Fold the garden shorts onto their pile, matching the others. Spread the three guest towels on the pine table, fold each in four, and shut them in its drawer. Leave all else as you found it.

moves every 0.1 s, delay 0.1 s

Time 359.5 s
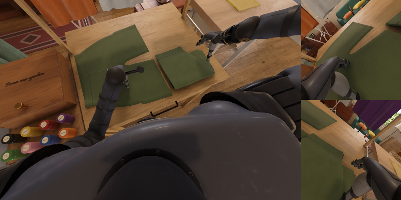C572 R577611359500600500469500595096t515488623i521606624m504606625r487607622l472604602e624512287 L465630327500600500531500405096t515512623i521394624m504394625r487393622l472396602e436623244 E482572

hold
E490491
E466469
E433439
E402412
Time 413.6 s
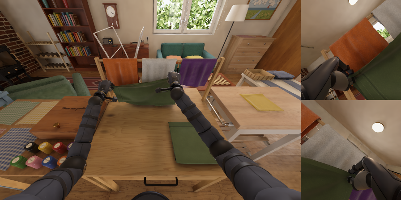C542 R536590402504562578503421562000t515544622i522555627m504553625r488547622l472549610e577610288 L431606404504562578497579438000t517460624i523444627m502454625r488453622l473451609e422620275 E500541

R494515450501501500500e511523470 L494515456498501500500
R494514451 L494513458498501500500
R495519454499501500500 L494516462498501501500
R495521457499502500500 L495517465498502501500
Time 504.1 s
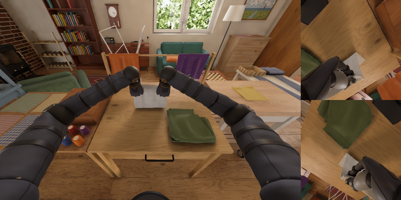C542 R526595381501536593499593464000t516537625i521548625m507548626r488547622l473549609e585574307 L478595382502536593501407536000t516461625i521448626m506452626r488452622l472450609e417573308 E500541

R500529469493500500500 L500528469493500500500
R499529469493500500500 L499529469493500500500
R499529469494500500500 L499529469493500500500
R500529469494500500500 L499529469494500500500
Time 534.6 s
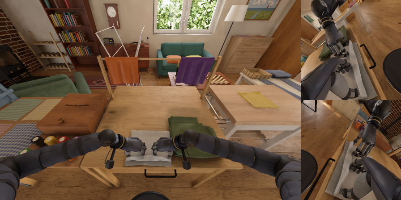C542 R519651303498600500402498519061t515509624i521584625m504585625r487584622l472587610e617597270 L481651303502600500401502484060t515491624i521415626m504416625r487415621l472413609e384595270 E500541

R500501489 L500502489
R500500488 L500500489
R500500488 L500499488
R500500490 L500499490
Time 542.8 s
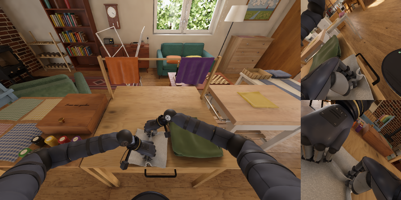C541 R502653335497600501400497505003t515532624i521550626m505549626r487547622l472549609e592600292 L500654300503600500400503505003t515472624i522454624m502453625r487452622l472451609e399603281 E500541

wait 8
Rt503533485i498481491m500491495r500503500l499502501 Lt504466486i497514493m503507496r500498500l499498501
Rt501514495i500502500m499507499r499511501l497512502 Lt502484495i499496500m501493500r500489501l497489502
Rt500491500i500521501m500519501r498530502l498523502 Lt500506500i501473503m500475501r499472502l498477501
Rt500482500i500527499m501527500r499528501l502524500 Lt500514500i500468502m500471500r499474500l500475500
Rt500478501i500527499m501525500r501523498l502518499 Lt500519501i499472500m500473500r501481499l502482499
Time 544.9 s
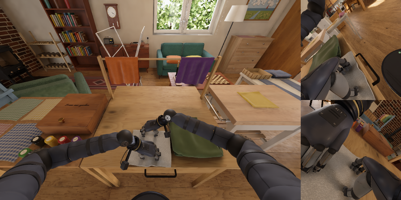C541 R502654335497600500400497505048t515519624i521581625m504584624r487578622l472580609e592600292 L500654300503600500400503505049t515481624i521418625m504416625r488421621l473420609e399603281 E500541

Rt502526491m500491499r500497500l500497500 Lt503475492i500516498m500509499r500503500l500502500
Rt500507499i500491499m500494500r500494500l500493500 Lt501493499i500509499m500506500r500506500l500506500
Rt499495504i500496501m500496501r500493500l500492500 Lt499505504i500504500r500508500l500508500
Rt498492504i500498501m500498501r500494500 Lt499508504i500502500m500502501l500507500
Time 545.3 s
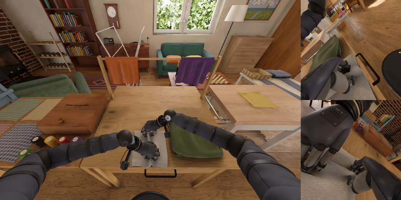C542 R502654335497600500400497505013t517544619i521569624m504574624r487574622l472575609e592600291 L500654300503600500400503505013t517456618i521431624m504426624r488426621l473424609e399603281 E500541

Rt499493503m500498501r500495500l501496500 Lt499508503r500505500l500505500
Rt499494502r500496500l501497500 Lt499507502i501500500
Rt499494502i500501500 Lt499507503
Rt499494502r500498500l500498500 Lt500506502i500499501m500500501
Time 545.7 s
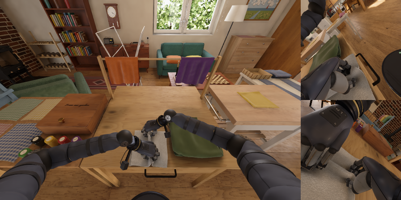C542 R501654335496600500400496505018t516537622i521568625m504572625r487568622l473570610e592600291 L500654300503600500400503505019t515464622i521431624m504427624r488431621l473430609e399603281 E500541

Lt500506502r500501500
Rt499494502m500500501 Lr500502500l500501500
Ri500502501
Ll500502500
Ri500501501r500499500
Rl500499500
Rr500498500 Lt500504501
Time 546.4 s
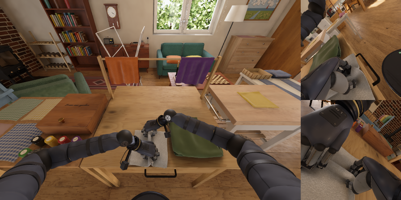C542 R501654335497600500400497505022t516534623i521568625m504572625r487566622l472568610e592600291 L500654300503600500400503505022t515467623i521431625m504427625r488433621l473432609e399603281 E500541

R502503500m500499500 L499502500
R502500500 L499498500
R502497500 L499495500
R501494500l500499500 L499494500
R500494500t500499500 L500494500
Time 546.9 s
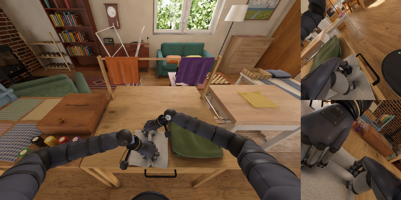C542 R502652334497600500400497505025t515530624i521569626m504571625r487565622l472568610e592599291 L500652300503600500400503505026t515470624i521431625m504427625r488433621l473432609e399602281 E500541

hold
L500499500
Rt500489500i500506500m500504500r500510500l500510500 Lt500512500i500493500m500497500r500490500l500490500
Rt500484500i500510500m500508500r500514500l500513500 Lt500515500i500490500m500494500r500489500l500486500
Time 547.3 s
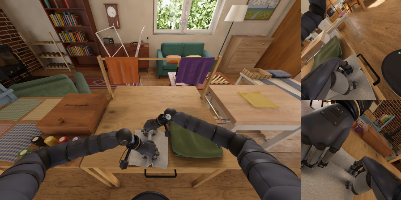C542 R502651334497600500400497505028t515529624i521570626m504572625r487567622l472569610e592599291 L500651300503600500400503505029t515472624i521429625m504427625r488432622l473430609e399602281 E500541

Rr500513500l500513500 Lm500494500r500489500
Rt500492500 Lt500507500r500494500
hold
R501500500 Lm500499500
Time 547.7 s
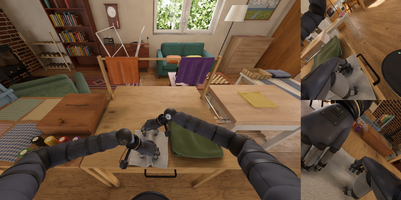C542 R502651334497600500400497505049t515515624i521579626m504579625r487579622l472581610e592599291 L500651300503600500400503505049t515485624i521421625m504421625r488421622l473418609e399602281 E500541

R504500500500501500500t500494500i500506500m500506500r500506500l501504500 L499500500500501500500t500506500i500494500m500494500r500494500l500496501
R507500500500502500500 L497500500500502500500t500506500r500494500
R507500500500503500500l501504500 L496500500500503500500
R506500500500503500500m500502500l500503499 L497501500500503500500l500498500
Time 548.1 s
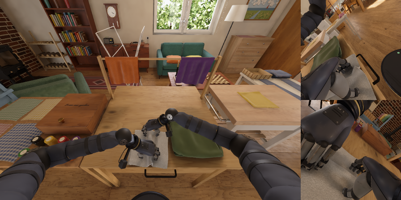C542 R504651334497600500400497508060t515509624i521584626m504584625r487585622l473586610e594599290 L499651300503600500400503508061t515491624i521415625m504415625r487415622l472414610e398601281 E500541

R505501500500502500500 L498501500500502500500
L498501500500501500500
R501503499500501500500l500501500 L499503500500501500500
R500505499 L500505500
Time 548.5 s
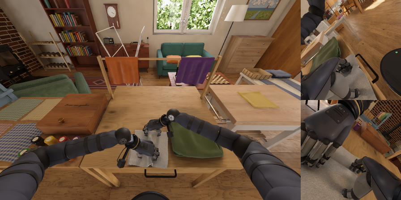C542 R506652334497600500401497510061t515509624i521585626m504585625r487585622l473588609e596599289 L498652300503600500401503510062t515492624i521415625m504415625r487414622l472412610e398601281 E500541

R500507500 L500507500
R500508500 L500508500
R500506500 L500506500
hold
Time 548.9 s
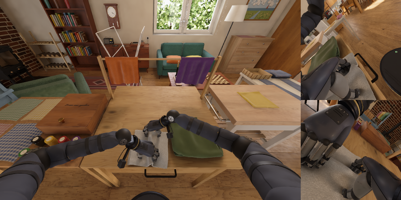C541 R505654335497600500401497511062t515508624i521585626m504585625r487585622l473588609e595600290 L498654300503600500401503510062t515492624i521415625m504415625r487414622l472412610e398602281 E500541

hold
Rt500506500i500496500m500495500r501495500l500495500 Lt500494500i500505500m500505500r500505500l500503499
hold
Ri500496500r500495500l500495500 Lr500505500l500503499
Ri500495500m500495500r500495500l500495500 Lt500494500i500505500m500505500r500505500l500505500
